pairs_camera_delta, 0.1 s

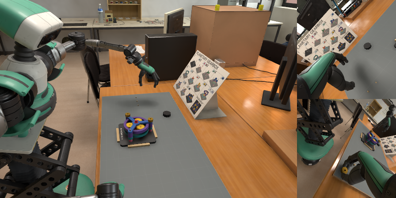R -128 346 638, -2 87 49, -18 -48 86, 17, tips 15 30 125, 24 62 126, 7 62 126, -10 40 64, -21 39 57. L -2 -85 1211, -1 87 49, -99 -6 9, 67, tips 15 -6 124, 24 -88 125, 6 -87 125, -10 -40 66, -21 -39 60. Base. Camera 1377, 2 -87 -49

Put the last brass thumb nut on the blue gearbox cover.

R: position x=+3 y=-23 z=+5 rotation rx=+0.0 ry=-1.3 rz=-0.7 grip=-15 thumb thumb_x=+1 thumb_y=+11 thumb_z=-3 index index_x=-1 index_y=-5 index_z=-1 middle middle_x=+0 middle_y=-7 middle_z=-2 ring ring_x=+0 ring_y=+0 ring_z=-3 little little_x=+1 little_y=+1 little_z=-3 | L: position x=+0 y=+0 z=+0 grip=-1 thumb thumb_x=+0 thumb_y=+0 thumb_z=+0 index index_x=+0 index_y=+0 index_z=+0 middle middle_x=+0 middle_y=+0 middle_z=+0 ring ring_x=+0 ring_y=+0 ring_z=+0 little little_x=+0 little_y=+0 little_z=+0
